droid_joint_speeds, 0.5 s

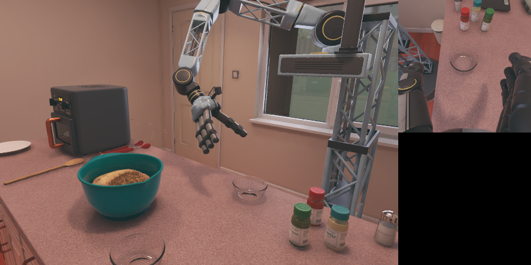R joints -27 68 37 103 7 46 -41, 202 531 188, -77 3 -64, 4 100 0, 152, tips 0 -93 176, 30 91 178, 0 91 178, -30 91 178. Torso joints 850. Camera -267 1205 429, 64 -72 -27, -75 -66 1

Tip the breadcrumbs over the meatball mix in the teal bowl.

done
